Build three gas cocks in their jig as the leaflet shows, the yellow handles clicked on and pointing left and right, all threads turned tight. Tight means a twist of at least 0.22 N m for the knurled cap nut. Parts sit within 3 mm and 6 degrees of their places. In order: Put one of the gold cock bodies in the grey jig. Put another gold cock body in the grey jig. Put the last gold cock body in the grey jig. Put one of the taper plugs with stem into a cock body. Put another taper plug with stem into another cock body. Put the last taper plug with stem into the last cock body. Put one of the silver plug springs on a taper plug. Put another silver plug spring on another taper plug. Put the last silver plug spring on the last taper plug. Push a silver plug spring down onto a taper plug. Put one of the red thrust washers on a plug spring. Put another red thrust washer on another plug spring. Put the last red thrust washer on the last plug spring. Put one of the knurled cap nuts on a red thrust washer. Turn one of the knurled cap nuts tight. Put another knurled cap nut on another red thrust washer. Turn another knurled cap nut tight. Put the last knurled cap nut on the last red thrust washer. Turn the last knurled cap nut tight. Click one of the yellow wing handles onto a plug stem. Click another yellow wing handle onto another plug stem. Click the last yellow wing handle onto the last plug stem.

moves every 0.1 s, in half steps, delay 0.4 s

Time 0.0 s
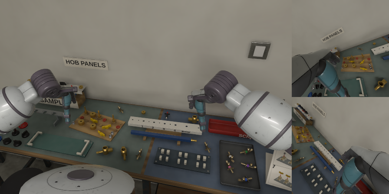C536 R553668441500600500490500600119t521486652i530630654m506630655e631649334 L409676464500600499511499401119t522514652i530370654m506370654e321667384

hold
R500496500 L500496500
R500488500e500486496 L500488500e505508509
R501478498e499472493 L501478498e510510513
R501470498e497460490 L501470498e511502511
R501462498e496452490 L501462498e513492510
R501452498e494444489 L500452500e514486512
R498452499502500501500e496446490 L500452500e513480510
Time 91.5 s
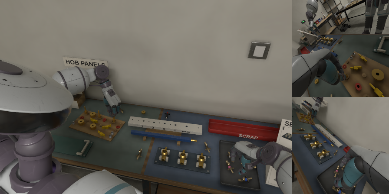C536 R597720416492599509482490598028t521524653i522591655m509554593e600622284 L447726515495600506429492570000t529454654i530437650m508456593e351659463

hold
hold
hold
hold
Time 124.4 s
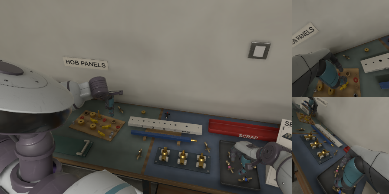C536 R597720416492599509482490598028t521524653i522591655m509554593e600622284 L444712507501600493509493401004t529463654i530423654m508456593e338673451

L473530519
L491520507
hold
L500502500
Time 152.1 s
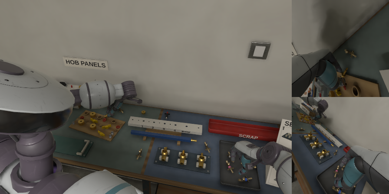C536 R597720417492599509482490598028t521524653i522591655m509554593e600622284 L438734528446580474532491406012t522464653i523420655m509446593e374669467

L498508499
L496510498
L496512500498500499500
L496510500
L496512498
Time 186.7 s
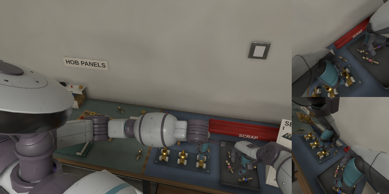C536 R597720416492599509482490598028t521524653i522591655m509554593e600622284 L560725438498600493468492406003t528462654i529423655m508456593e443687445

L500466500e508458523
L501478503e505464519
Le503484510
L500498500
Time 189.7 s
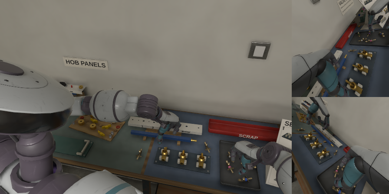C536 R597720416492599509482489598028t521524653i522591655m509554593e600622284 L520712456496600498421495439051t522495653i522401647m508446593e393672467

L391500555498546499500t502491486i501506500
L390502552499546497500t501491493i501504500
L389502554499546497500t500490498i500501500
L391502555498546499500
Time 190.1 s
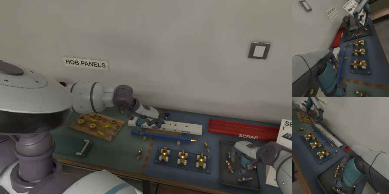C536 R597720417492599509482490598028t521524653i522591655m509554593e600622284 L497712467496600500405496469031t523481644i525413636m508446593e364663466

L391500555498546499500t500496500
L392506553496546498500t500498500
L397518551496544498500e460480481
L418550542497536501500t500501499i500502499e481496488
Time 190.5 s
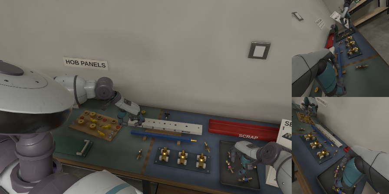C536 R597720416492599509482490598028t521524653i522591655m509554593e600622284 L474712477498600501400498502017t524469634i526418635m508446593e341654461

L443580528499524502500t501497498i501506498m500500497e497516492
L472586515499512502500t500500499i500501500m500500501e508526497
L491574505t500496499i500503499m500500499e511524500
L500546500t500500501i500497501m500500502
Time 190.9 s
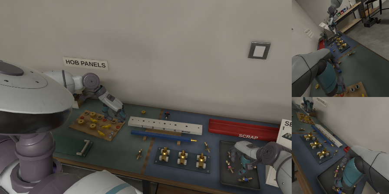C536 R597720416492599509482490598028t521524653i522591655m509554593e600622284 L453715487501600501406500533014t524466634i526418635m508446593e329648455

L501524498
L498510499
hold
hold
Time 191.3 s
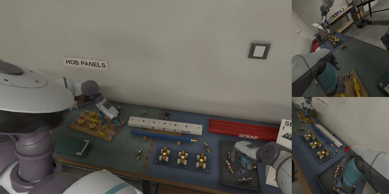C536 R597720417492599509482490598028t521524653i522591655m509554593e600622284 L448730490500600500409500541011t524464632i526422634m508446592e329652454

hold
L499514502500502500500
L498528504
L499536502
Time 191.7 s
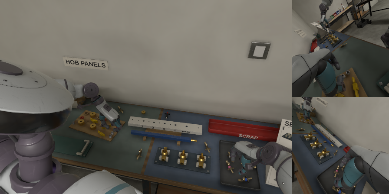C536 R597720416492599509482490598028t521524653i522591655m509554593e600622284 L448732490500600500409500541012t524465633i526419635m508446593e330653454

L500532500
L500524500
L500514500
L500504500
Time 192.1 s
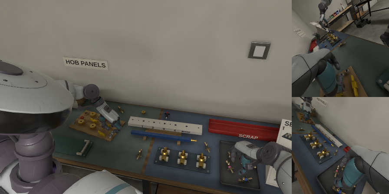C536 R597720416492599509482490598028t521524653i522591655m509554593e600622284 L447736490500600500409500541012t524465633i526419635m508446593e330655454

hold
hold
Lt500496500i500503500
Lt500495500i500505500
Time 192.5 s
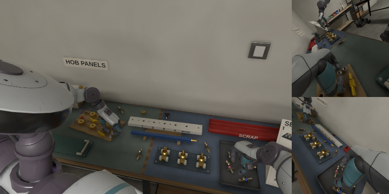C536 R597720416492599509482490598028t521524653i522591655m509554593e600622284 L447741490500600500409500541012t524465633i526419635m508446593e331657454

hold
Li501505500
Lt500499500i501505500
Lt500498500i501505500
Lt500502500i499500500
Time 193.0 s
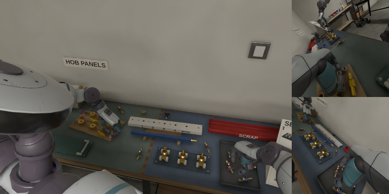C536 R597720416492599509482490598028t521524653i522591655m509554593e600622284 L447741490500600500409500541007t524461633i526423635m508446593e331657454

Lt500499499i500501499m500500499
Lt500497498i500503498m500500496
Lt501495498i501505498
Lm500500496
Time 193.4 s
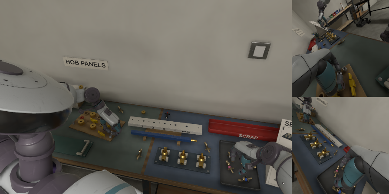C536 R597720416492599509482490598028t521524653i522591655m509554593e600622284 L447741490500600500409500541003t524460633i527427636m508446593e331657454

Lt501495498i501505498m500500496
L500498500m500500496
L500492500t500495499m500500496
L500476500m500500496
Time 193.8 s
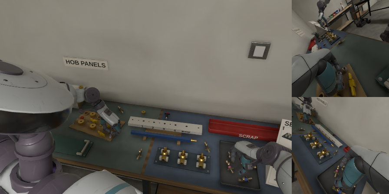C536 R597720416492599509482490598028t521524653i522591655m509554593e600622284 L447741490500600500409500541002t524459632i527428635m509446589e331657454

L500454500m500500496
L502424501
L503396499m500500497e487460505
L522392489498496499500e494462508
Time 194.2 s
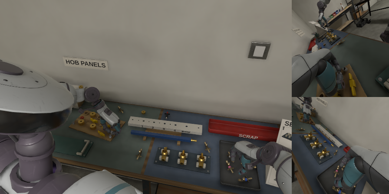C536 R597720416492599509482490598028t521524653i522591655m509554593e600622284 L447739490500600500409500541002t525459632i527428635m509446585e331657454

L553412472498488499500m500499498
L585444455500482500500
L604476446499478502500
L612494442500478500500
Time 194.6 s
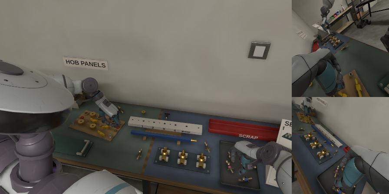C536 R597720416492599509482490598028t521524653i522591655m509554593e600622284 L448722490500600501409500541002t524459633i527428635m509445581e329651454

L612500442501478498500e567524527
L610500442501476498500e573522528
L611498440501476498500e580526526
L612502438501476498500e587534525
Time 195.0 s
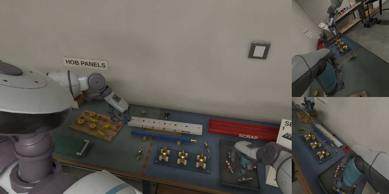C536 R597720416492599509482490598028t521524653i522591655m509554593e600622284 L466712481499600500404499528002t524459633i527428635m509445579e334650458

L613498440501476498500e595534522
L612504442501478498500e601538518
L610508442501478498500e606540511
L592524449501480498500e590542502
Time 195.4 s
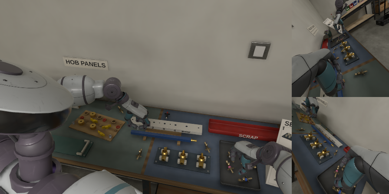C536 R597720416492599509482490598028t521524653i522591655m509554593e600622284 L489712469499600500401499512002t524459633i527428635m509445579e350656464

L561536467501486498500
L530542484
L509534493501498498500
L501520498
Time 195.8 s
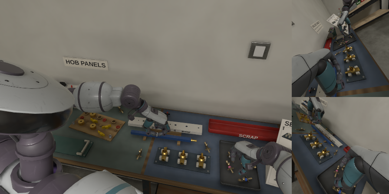C536 R597720416492599509482490598028t521524653i522591655m509554593e600622284 L512714457499600499400499496002t524459633i527428635m509445579e371663468

hold
L500504500
hold
hold
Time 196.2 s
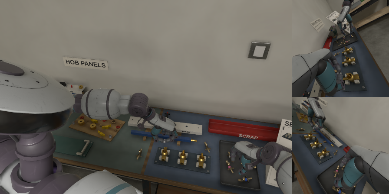C536 R597720417492599509482490598028t521524653i522591655m509554593e600622284 L518720454500600499400500491002t524459633i527428635m509445579e380669467

L500502500
hold
hold
hold
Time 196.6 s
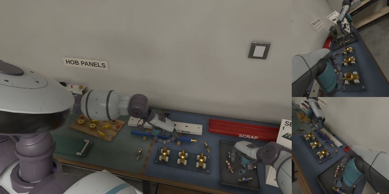C536 R597720416492599509482490598028t521524653i522591655m509554593e600622284 L518721454500600500400500491002t524459633i527428635m509445579e380670467

L500502489
L499506480
L498508478
L501508483
L500506489
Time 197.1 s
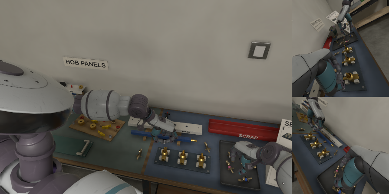C536 R597720416492599509482490598028t521524653i522591655m509554593e600622284 L518721453500600500400500491002t524459633i527428635m509445579e380670467

hold
L500502500
hold
hold
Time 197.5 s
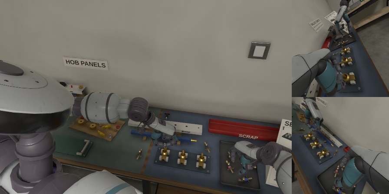C536 R597720416492599509482490598028t521524653i522591655m509554593e600622284 L518723449500600500400500491002t524459633i527428635m509445579e380672466

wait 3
L499502502
L499506502
L500510500
L500512500
L500512500
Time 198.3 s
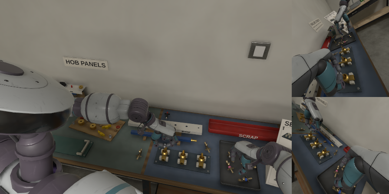C536 R597720416492599509482490598028t521524653i522591655m509554593e600622284 L518723449500600500400500491002t524459633i527428635m509445579e380672466

L500514500
L500512500
L500512500
L500512500
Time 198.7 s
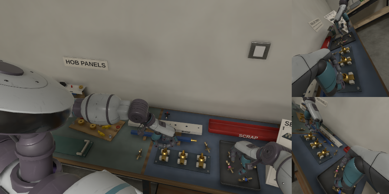C536 R597720416492599509482490598028t521524653i522591655m509554593e600622284 L518725449500600500400500491002t524459633i527428635m509445579e380673466

L500512500
L500512500
L500512500
L500512500
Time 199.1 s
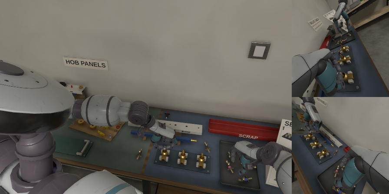C536 R597720416492599509482490598028t521524653i522591655m509554593e600622284 L518728449500600500400500491002t524459633i527428635m509445579e380674465

L500512500
L500512500
L499510502
L499506502
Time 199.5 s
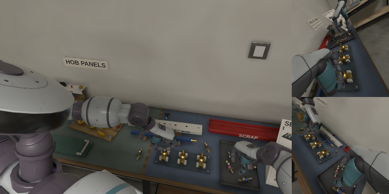C536 R597720416492599509482490598028t521524653i522591655m509554593e600622284 L518730449500600500400500491002t524459633i527428635m509445579e380675464

L500500500
hold
hold
hold
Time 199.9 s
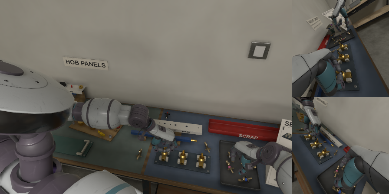C536 R597720416492599509482490598028t521524653i522591655m509554593e600622284 L518732449500600500400500491002t524459633i527428635m509445579e380676464

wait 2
Lt501497499i500503499
L499500502t500499500i500501500
Lt500501500i500499500
hold
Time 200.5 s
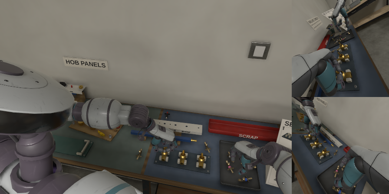C536 R597720416492599509482490598028t521524653i522591655m509554593e600622284 L518732449500600500400500491002t524459633i527428635m509445579e380676464

Lt500501500i500499500
Lt500501500i500499500
Lt500504500i500496500
Lt500508500i499491500m500501505
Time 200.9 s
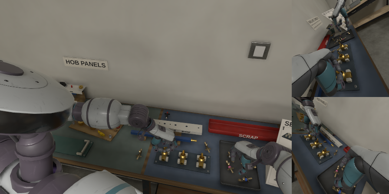C536 R597720416492599509482490598028t521524653i522591655m509554593e600622284 L518732449500600500400500491003t524459633i527428635m509445579e380676464

Lt500506500i499490500m500502509
Lt500502500i499495500m500502509
Lm500500508
Lt500498500i500501500m500499505
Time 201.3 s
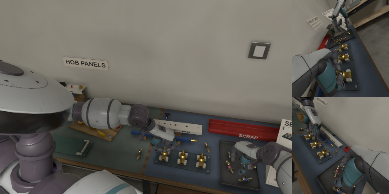C536 R597720416492599509482490598028t521524653i522591655m509554593e600622284 L518732449500600500400500491006t524461633i527426635m509445579e380676464

L500492500t500499500i500501500
L500468500m500500502
L497440503500498500500m500500501
L484414508500496500500
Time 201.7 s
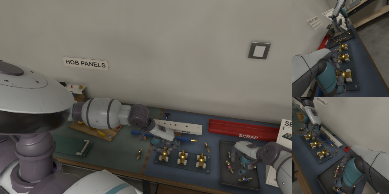C536 R597720416492599509482490598028t521524653i522591655m509554593e600622284 L518732449500600500400500491014t524466633i526418635m509447589e379676464

L463410517500492500500
L433438531500484500500e434458508
L406472544499478502500
L393492551499474502500
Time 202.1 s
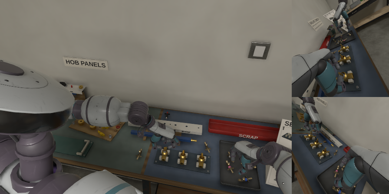C536 R597720417492599509482490598028t521524653i522591655m509554593e600622284 L518726450500600500400500491013t524465633i526419635m509446593e379674465

L392498553500474500500
L394500552500474500500
L395502550499474502500e397460471
L395500550499476502500e401452468
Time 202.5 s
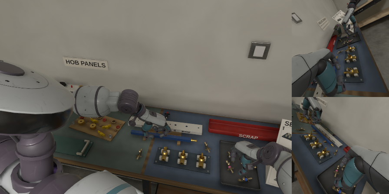C536 R597720416492599509482490598028t521524653i522591655m509554593e600622284 L505713455500600500402500480012t524465633i526419635m509446593e367666466

L394500552500476500500e405452463
L394502552500474500500e408452460
L394504552499474502500
L394506552499474502500
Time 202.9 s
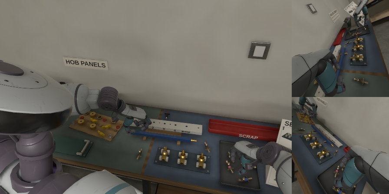C536 R597720416492599509482490598028t521524653i522591655m509554593e600622284 L483712466500600500408500462012t524465633i526419635m509446593e344659461

L404524545499476502500
L427556535500482500500
L454584522502490501500
L480586511
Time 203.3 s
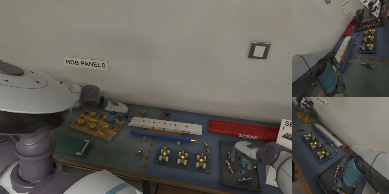C536 R597720416492599509482490598028t521524653i522591655m509554593e600622284 L461712477500600500416500446012t524465633i526419635m509446593e324649452

L497568503
L502540501500500500500
L501520498
hold
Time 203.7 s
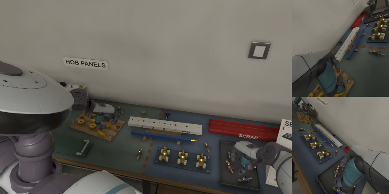C536 R597720416492599509482490598028t521524653i522591655m509554593e600622284 L445722484500600500424500435012t524465633i526419635m509446593e314644445

hold
hold
L503514499
L504528495
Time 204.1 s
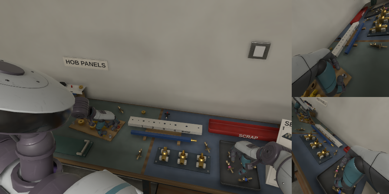C536 R597720417492599509482490598028t521524653i522591655m509554593e600622284 L444732484500600500424500435012t524465633i526419635m509446593e315648445

L502538494e509512504
L501534498
L501524498
L501514498
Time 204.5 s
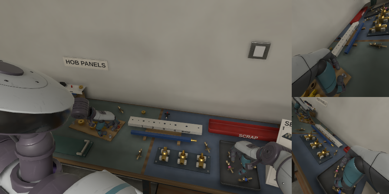C536 R597720416492599509482490598028t521524653i522591655m509554593e600622284 L444733484500600500424500435012t524465633i526419635m509446593e316649445

hold
hold
hold
Lt500497500i500503500
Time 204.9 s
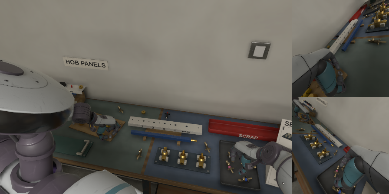C536 R597720416492599509482490598028t521524653i522591655m509554593e600622284 L445740483500600500424500435012t524465633i526419635m509446593e317651446

Lt500496500i500505500
hold
Li501505500
Lt500498500i501505500
Li501505500
Lt500497500i500505500
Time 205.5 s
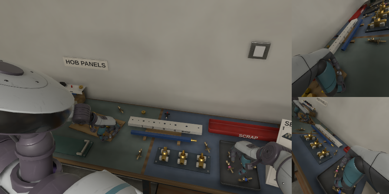C536 R597720416492599509482490598028t521524653i522591655m509554593e600622284 L445741483500600500424500435009t524463633i526421635m509446593e317651446

Lt500501500i500501500
Lt500499499i500501499m500500498
Lt501497498i501502498m500501496
hold
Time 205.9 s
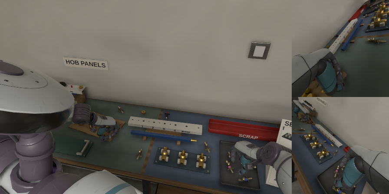C536 R597720416492599509482490598028t521524653i522591655m509554593e600622284 L445741483500600500424500435004t524460633i527427635m509446593e317651446

Lt500495499i500504499m500500496
L500498500i500504499m500500496
L500492500t500496499m500500496
L500476500t501496499i501505498m500500496
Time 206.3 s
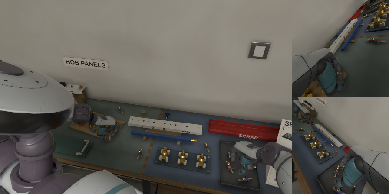C536 R597720416492599509482490598028t521524653i522591655m509554593e600622284 L445741483500600500424500435003t524460633i527428635m509446590e317651446

L500454500m500500496
L500426500m500500496
L502400501t501495498i501505498m500500496
L520394493500504500500m500499497
